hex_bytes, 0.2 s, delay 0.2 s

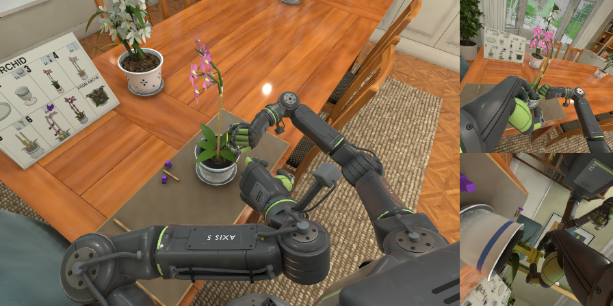R 30 615 518, -97 23 2, -2 2 -100, 19, tips 18 22 107, 17 68 108, 6 45 63, -10 42 56, -21 40 52. L 122 449 305, 43 57 70, 85 -1 -53, 10, tips 18 -30 106, 18 -65 108, 6 -43 74, -10 -40 66, -22 -38 59. Base. Camera 1573, 6 80 60, 100 -7 0

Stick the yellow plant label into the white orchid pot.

83980180E800800800F51800800800800800800800800800800800800800800800800800800800800800E79800800800800800800800800800800800800800800800800800800
